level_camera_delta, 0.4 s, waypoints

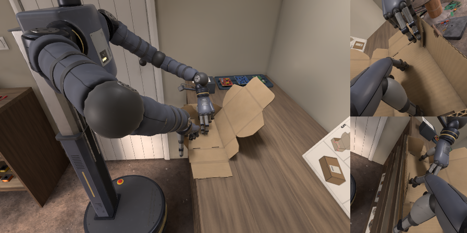R 14 539 607, 1 100 0, 31 0 95, 96, tips 15 -12 123, 24 107 124, 7 107 126, -10 40 66, -21 39 60. L 103 564 771, 2 100 -3, -8 4 100, 96, tips 15 14 122, 24 -106 124, 6 -107 125, -10 -40 66, -21 -39 60. Base. Camera 1439, -3 55 83, 100 5 0

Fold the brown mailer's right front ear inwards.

R523494483500500500500i500499501m500501500r500500500l500500500 L500520501502500502494t499493501i500500500m497496501r500500500l500500500 B500500500
